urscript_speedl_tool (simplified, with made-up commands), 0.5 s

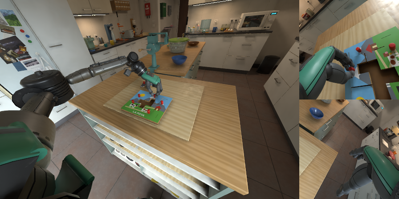R 314 -77 291, 0 100 0, 51 0 86, 96, tips 15 -12 123, 21 106 124, 4 106 125, -13 107 122, -28 104 102. L -3 338 465, 2 100 -2, -96 3 26, 5, tips 14 -37 124, 24 -58 126, 6 -56 125, -11 -42 56, -22 -42 51. Base. Head 31 30. Camera 383, -6 62 78, 100 9 0

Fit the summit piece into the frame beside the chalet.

right: speedl(in_tool([0.000, 0.000, 0.000, 0.00, 0.00, 0.00]), a=5)
right: rq_move(0)
right: set_thumb([0.000, 0.000, 0.000])
right: set_index([0.000, 0.000, 0.000])
right: set_middle([0.000, 0.000, 0.000])
right: set_ring([0.000, 0.000, 0.000])
right: set_little([0.000, 0.000, 0.000])
left: speedl(in_tool([-0.002, 0.001, 0.012, 0.00, 0.00, 0.00]), a=5)
left: rq_move(255)
left: set_thumb([-0.001, 0.002, 0.002])
left: set_index([-0.001, 0.002, -0.001])
left: set_middle([0.000, -0.003, 0.001])
left: set_ring([0.000, 0.000, 0.000])
left: set_little([0.000, 0.000, 0.000])
set_base([0.000, 0.000, 0.000])
set_head([0.00, 0.00])
